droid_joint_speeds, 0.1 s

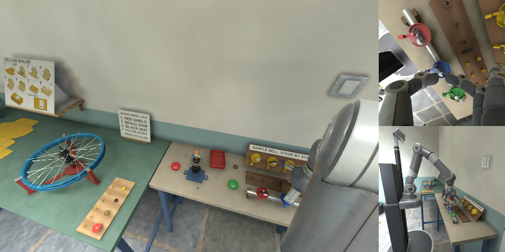R joints -9 13 -38 124 0 52 -16, 445 -183 91, 5 1 -100, 81 -59 3, 13, tips 0 -19 157, 30 118 163, 0 17 160, -30 124 157. Torso joints 653. Base. Camera 24 175 734, 76 17 -62, 22 -98 0

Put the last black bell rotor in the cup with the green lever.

[0.36, 0.13, 0.37, -0.20, -0.03, 0.18, -1.74, 0.92, 0.000, 0.000, 0.000, 0.000, 0.000, 0.000, 0.000, 0.000, 0.000, 0.000, 0.000, 0.000, 0.000, 0.000, 0.000, 0.00]
